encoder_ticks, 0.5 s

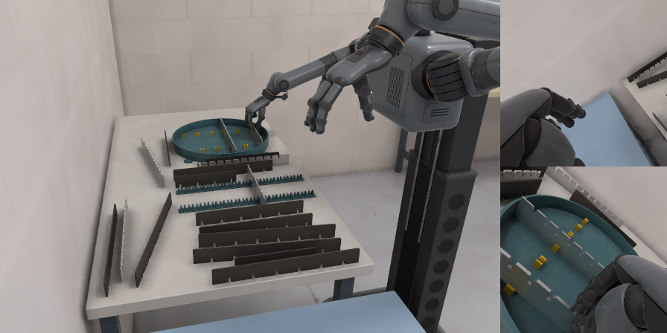R joints -44 70 17 105 78 -31 -11, 375 -584 59, 2 -2 -100, 100 4 2, 0, tips 16 41 124, 24 56 124, 6 55 125, -14 43 57. L joints 69 126 -57 106 -68 64 -171, 469 414 454, 0 1 -100, -100 -9 -1, 96, tips 17 13 122, 29 -106 123, 6 -107 125, -18 -107 121. Torso joints 752. Base. Camera 812 1111 725, -21 -87 -44, -97 24 0
1550,2847,2244,3246,2939,1692,1928,0,16,41,124,24,56,124,6,55,125,-14,43,57,2835,3479,1402,3254,1269,2771,107,96,17,13,122,29,-106,123,6,-107,125,-18,-107,121,752,0,0,2048

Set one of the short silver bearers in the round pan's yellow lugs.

1561,2842,2226,3238,2931,1699,1927,0,21,68,112,23,41,118,6,40,117,-13,43,57,2835,3479,1402,3254,1269,2771,106,96,17,13,122,29,-106,123,6,-107,125,-18,-107,121,752,0,0,2048
